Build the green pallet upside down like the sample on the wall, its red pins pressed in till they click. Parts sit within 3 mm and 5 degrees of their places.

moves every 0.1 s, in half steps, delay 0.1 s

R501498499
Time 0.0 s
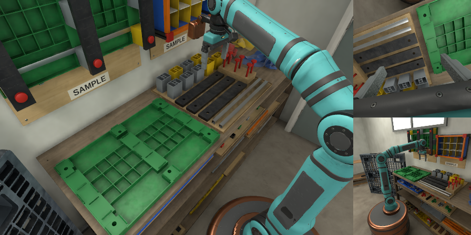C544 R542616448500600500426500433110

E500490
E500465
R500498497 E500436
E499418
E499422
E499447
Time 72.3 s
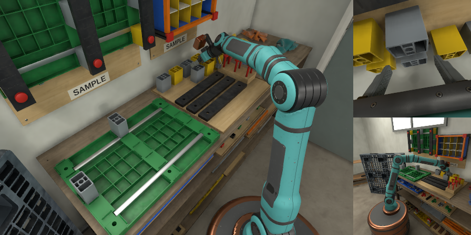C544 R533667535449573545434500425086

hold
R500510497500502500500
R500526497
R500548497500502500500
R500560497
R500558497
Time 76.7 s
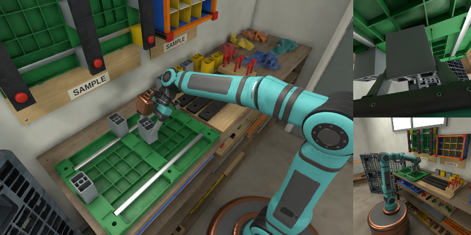C544 R470669401449574455567500425076

R475516439499480501500
R488508467
R495502486
hold
hold
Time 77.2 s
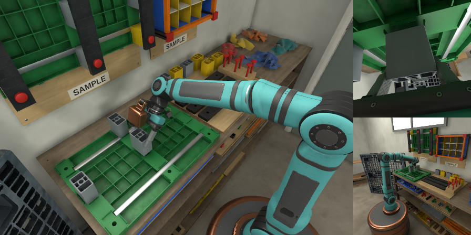C544 R466672390454573449575500433076

hold
hold
R503498500
R504498502
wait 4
R501502499
R500506500499500499500
R500508500
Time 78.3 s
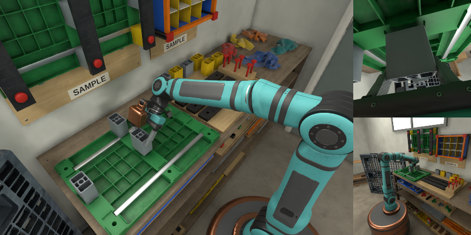C544 R466672391454573449575500433076

R500510500
R503510500
R503512500
R503510500
R501508499
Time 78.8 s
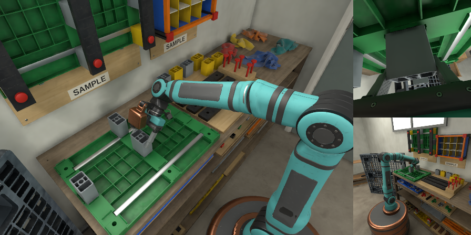C544 R466675391455573449575499433076

hold
hold
R501500499500500500510
hold
hold
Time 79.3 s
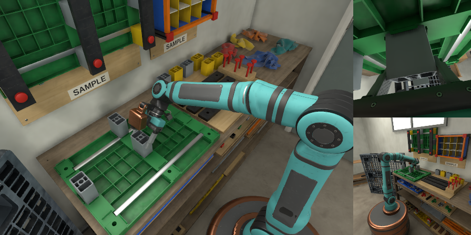C544 R466676391455573449575500433076

hold
R501490499
R503474500
R501452501
R503432503
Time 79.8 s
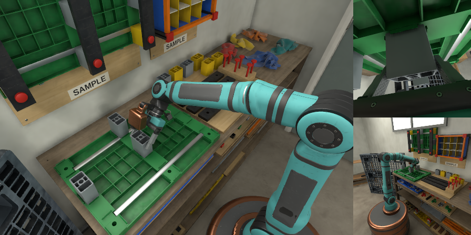C544 R466675391455573449575500433086

R505424514499506501500
R511434539497516503500
R518452573497532506500
R526472608497546506500
R535484638497558506500
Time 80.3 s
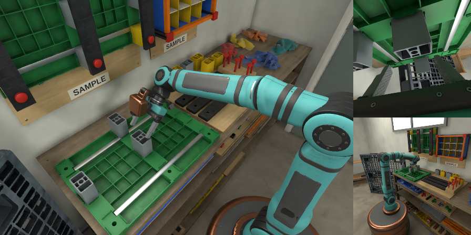C544 R467662397450572452569500427086

R539494655498566506500
R542502663498568506500
R542508666499570506500
R546510666500570506500
R546512666500570506500
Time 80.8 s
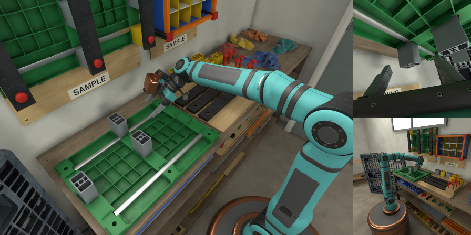C544 R475661429430569479529500404086

R548512668501570506500
R548514669502570504500
R549512667504572506500
R551512667505572505500
R551512661505568505500
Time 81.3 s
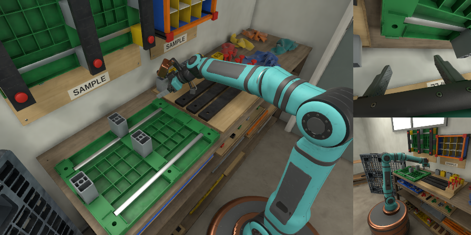C544 R485664466426566516478499403086

R547512649506562504500
R540510625504554505500
R531506593504542502500
R522502560503528501500
R511500530
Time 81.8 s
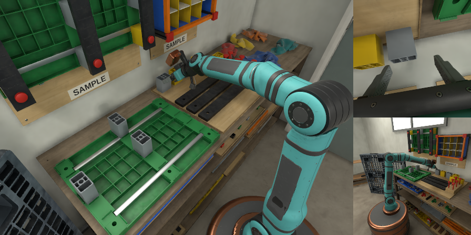C544 R494666496438562547439499421086

hold
hold
hold
hold
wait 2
R499498496
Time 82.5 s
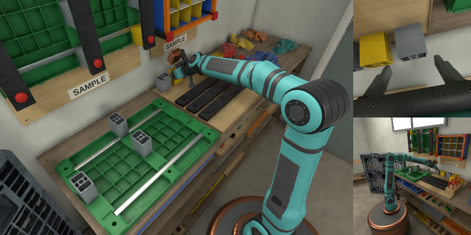C544 R495667500441562552434500425086

hold
hold
hold
R491506505
R482516513
R469530525
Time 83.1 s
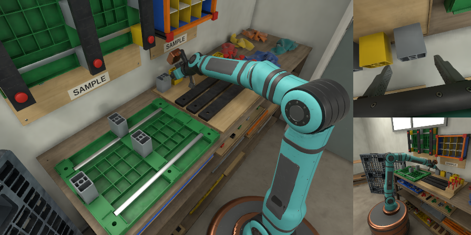C544 R495667500441562552434500425086

R460540533
R455544537
R455546537
R464536532
R473528524
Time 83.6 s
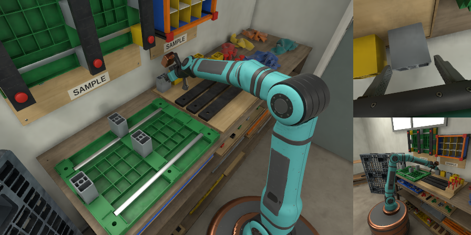C544 R487676507441562552434500425086

R484514512
hold
hold
hold
R500496497500500500483
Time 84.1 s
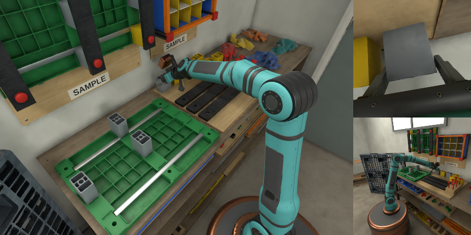C544 R483680510441562552434500425086

hold
hold
hold
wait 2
R500482497
R500466494500498500500
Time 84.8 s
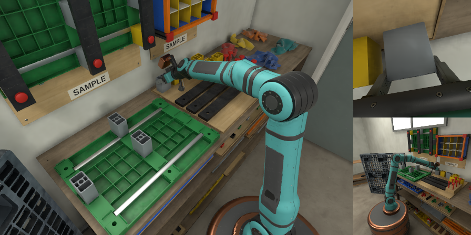C544 R483680510441562552434500425076

R502452475500492500500
R505448448500486500500
R507452410500474500500
R509458379500464500500
R510466354500454500500
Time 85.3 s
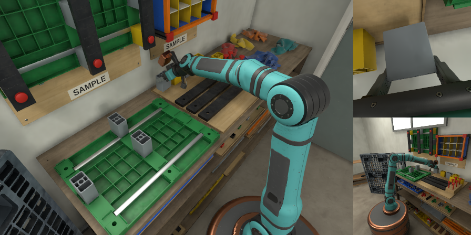C544 R484670500437562545442500419076

R509474342500450500500
R509482335498448501500
R511486333498448501500
R512490332498448501500
R511492331500448500500
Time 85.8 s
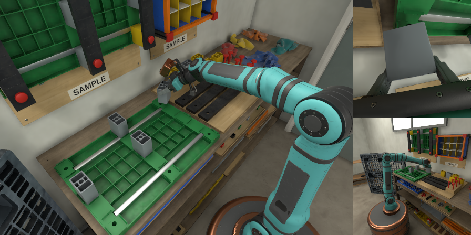C544 R486666467424562520475500403076

R511494331500448500500
R512496333500448500500
R515496333498448500500
R515498332498448500500
R516498333498448500500
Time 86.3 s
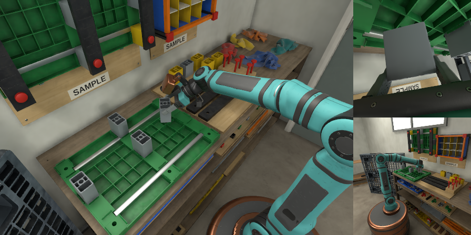C544 R488665431422562491512501401076

R515498332498448500500
R518500332498448500500
R518502332498448499500
R518508334498448499500
R519512337500448500500
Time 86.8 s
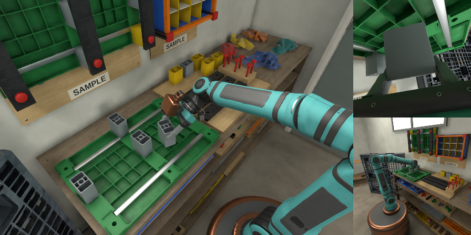C544 R491666395431562463548501412076

R518518352500452500500
R517522372500460500500
R513520405497470500500
R510516433497478500500
R506508463
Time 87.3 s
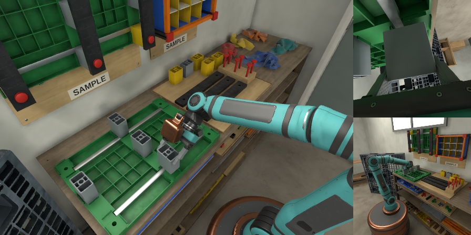C544 R494670367446562444572501431076

R503504483
hold
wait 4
R503498500
hold
hold
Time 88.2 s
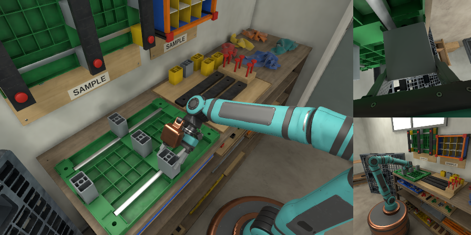C544 R495671364448562441575500433076

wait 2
R503502500
R503506503
R503508503501500501500
R501510501
R501510499
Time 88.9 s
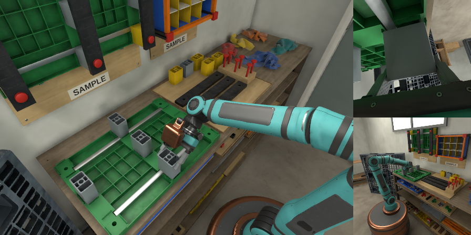C544 R495672364448562442575500433076

R501512499
R501510499
R501508499
hold
hold
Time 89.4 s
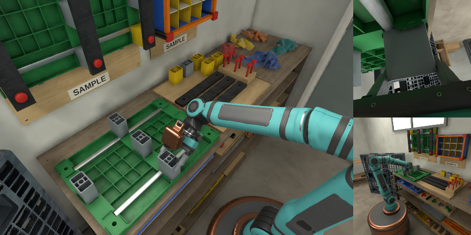C544 R495675364448562442575501433076

R501498499
hold
hold
hold
R501498499500500500510
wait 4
R501486499
R501468499
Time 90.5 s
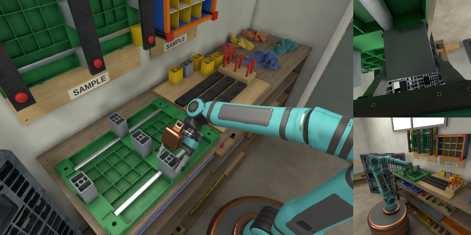C544 R495675364448562442575500433086

R501448501
R501434504500502500500
R504438526500508500500
R507450553500516500500
R509468592500526500500
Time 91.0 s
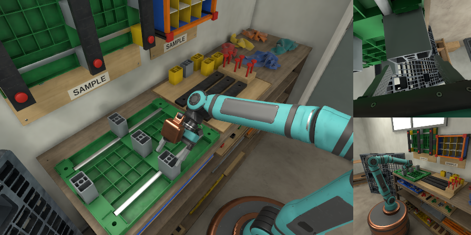C544 R495665366447562442574501432086

R511482626500536500500
R512492650500544500500
R514498662500548500500
R516500666500550500500
R517504667500550500500
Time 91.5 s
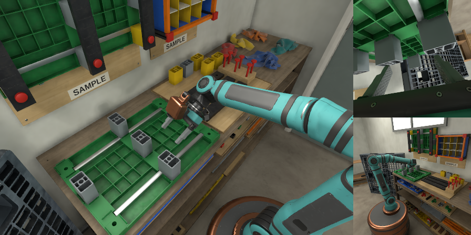C544 R497661392434562458554500416086

R517504668502550501500
R517506669503552499500
R517506670503552499500
R520506669502550501500
R520506669502550500500
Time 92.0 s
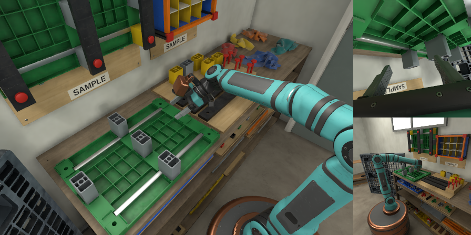C544 R501662429423562485519500402086

R520506670502550500500
R520506669502552500500
R520506670502552500500
R523506669502552500500
R522508669502550500500
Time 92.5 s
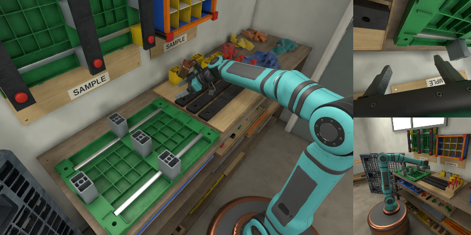C544 R505664466423562513483500402086

R524508667502550500500
R523506668502550499500
R522504656502548499500
R521504642502544499500
R517502611503536501500
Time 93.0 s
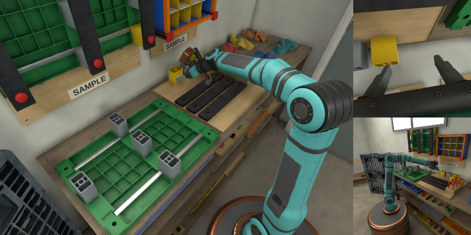C544 R510666502433563540449500414086

R512500581503526501500
R505498546503516500500
R502498522
hold
hold
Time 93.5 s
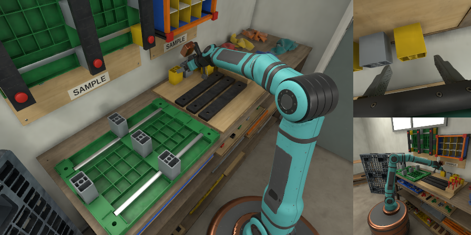C544 R512666519441562552434500425086

hold
hold
hold
R499496496
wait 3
R490506504
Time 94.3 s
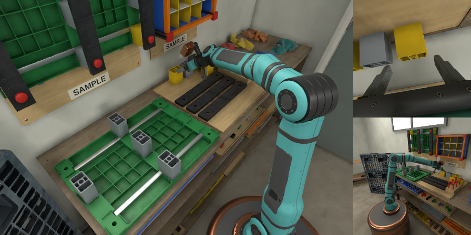C544 R512666519441562552434500425086

R481516512
R467530524
R460540533
R455544537
R455544537500500500500
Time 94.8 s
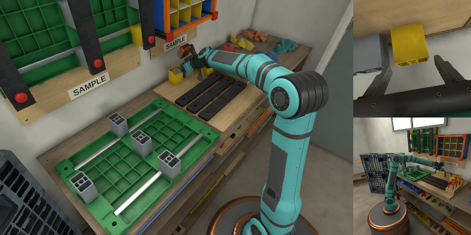C544 R507672524441562552434500425086

R461536532
R470526524
R482514513
hold
hold
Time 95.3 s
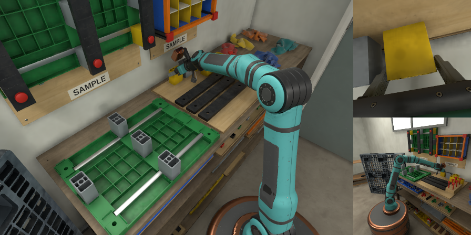C544 R500680530442562552434500425086

hold
R500498497500500500483
hold
hold
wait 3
R500482497
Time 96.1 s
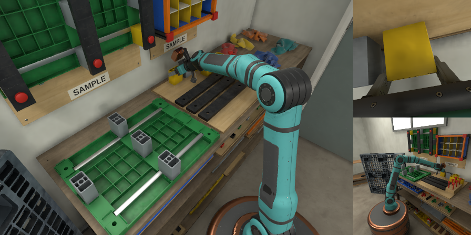C544 R500680530441562552434500425076

R499466493
R490456474500496500500
R482456449500490500500
R467464414500482500500
R456470383500474500500
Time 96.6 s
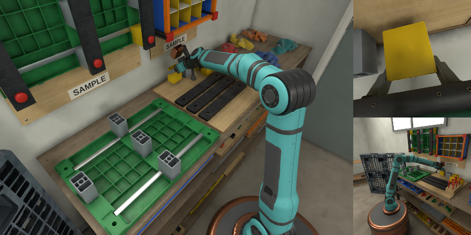C544 R498673525440562550436500423076

R447472360500470500500
R441474350500468500500
R436472348500466500500
R433468347498466501500
R430464349498464501500
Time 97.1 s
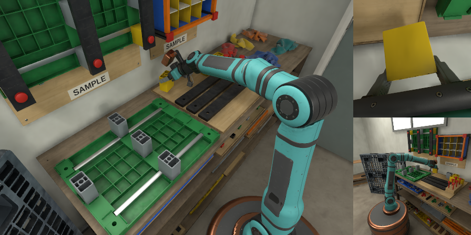C544 R486668495430562536455501411076

R427460351498464501500
R424458354500464500500
R423454355500464500500
R420452359500462500500
R419450359498462500500
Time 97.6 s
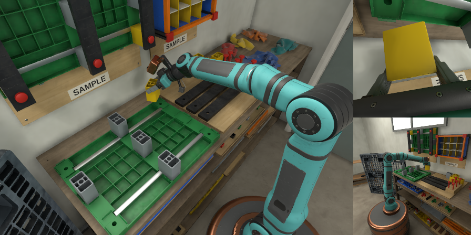C544 R470660464424563517479501402076

R417450361498462502500
R416452361498462502500
R414456362500462502500
R410464363500462500500
R407472364500462500500
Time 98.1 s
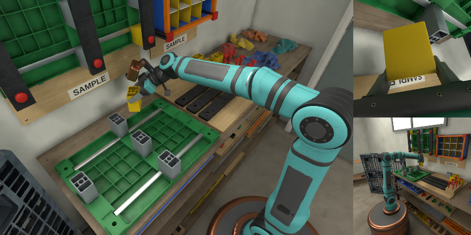C544 R451650434422562495507500400076

R405482364498462500500
R401494367498460502500
R396508372500460502500
R394524378499460502500
R392534381499460502500
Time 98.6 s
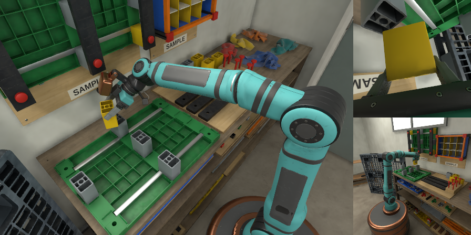C544 R430649406427563473535500406076

R393546386497460501500
R395554390498460499500
R396562395500462500500
R399562398499464502500
R408560405499466502500
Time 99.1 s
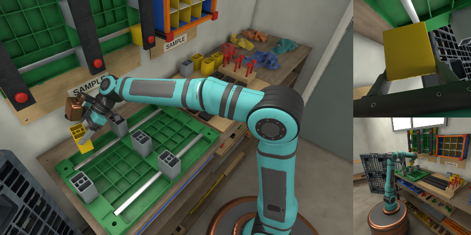C544 R407660382438563453560500420076

R418554417499470502500
R438540437499476502500
R458528457499484501500
R479512476
R493504490500496500500
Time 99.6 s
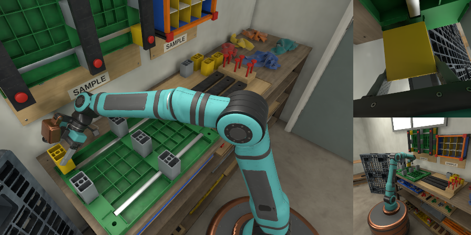C544 R392671367447562442574500433076

hold
hold
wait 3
R504494502
hold
hold
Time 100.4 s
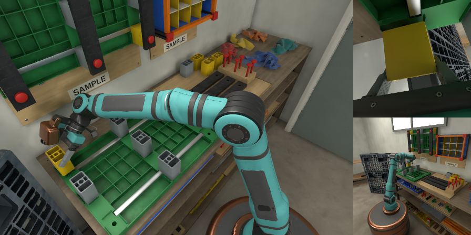C544 R391671366448562442575500434076

R504496502
hold
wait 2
R503498500
R503500500
R503504500
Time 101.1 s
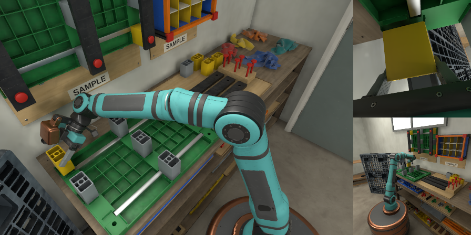C544 R391671366448562442575500434076

R503508500
R503510500
R503510500
R503510500
R503510500
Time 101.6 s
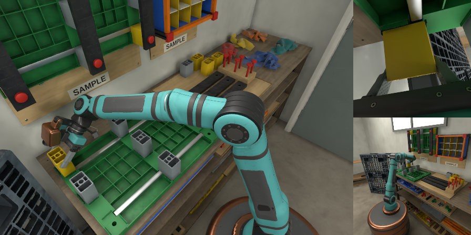C544 R391674366448562442575500434076

hold
hold
hold
R503498500500500500510
hold
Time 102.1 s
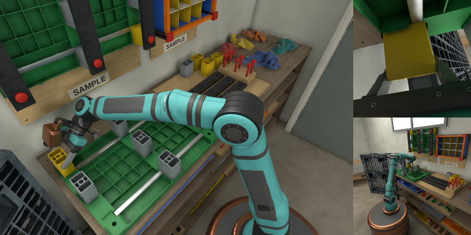C544 R391675366448562442575500434077

R503496500
R503484500
R503466500
R503446500
R504434502
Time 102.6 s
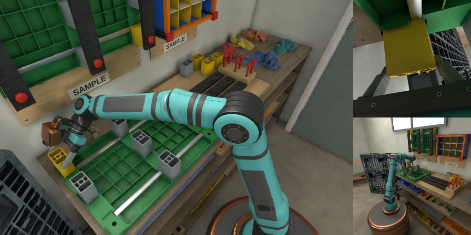C544 R391672366448562442575500434086

R518440514500508500500
R536456532500518500500
R564474558500528500500
R586486581499536501500
R600494601500540500500
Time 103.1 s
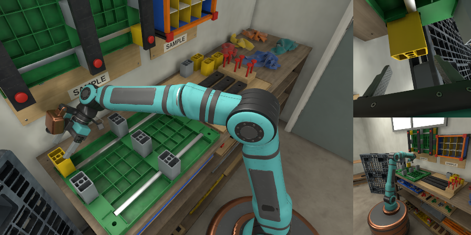C544 R398663373442562448567500426086

R607496612500540500500
R608494620502536501500
R605494624502534501500
R605494626501532498500
R604494626501530498500
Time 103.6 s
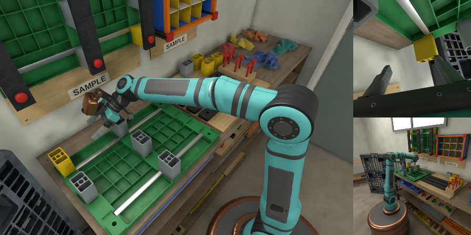C544 R421662398429562465544500410086

R605496625501530498500
R604496626502530501500
R606500627503532499500
R606500626502532499500
R606502626500532498500
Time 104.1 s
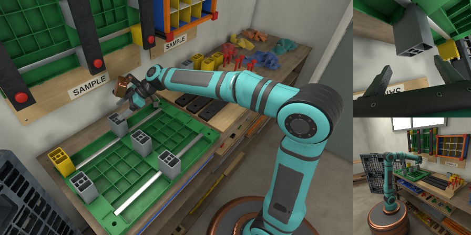C544 R443662425423562482522500403086

R605502628500532500500
R603502629500532500500
R603504628502532500500
R605504628502530498500
R604504627502532498500
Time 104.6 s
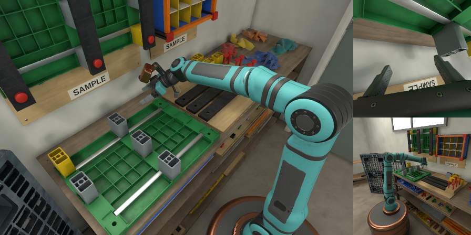C544 R465663453421562500499499400086

R604504629502532498500
R604504628500532500500
R605504628500532500500
R606504628502532500500
R604504628502532498500
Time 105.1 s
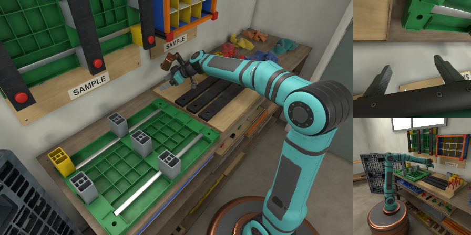C544 R488664481424562518476499403086

R606502629501532498500
R605504630502534499500
R606504629502534499500
R605504627502534499500
R605502626502534499500
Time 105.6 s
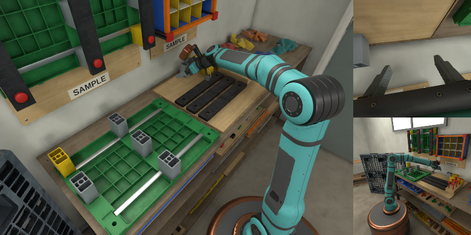C544 R511665509431562536453500412086

R599502619502532499500
R590500609500528500500
R571500585500522500500
R552500561502516499500
R529498536502510499500
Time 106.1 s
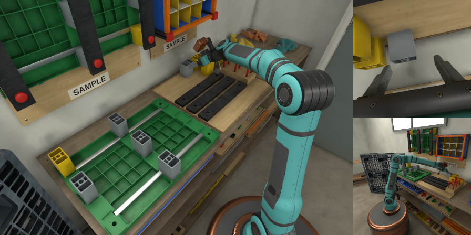C544 R531666532439562549436499423086

R514496517
R504498505
hold
hold
hold
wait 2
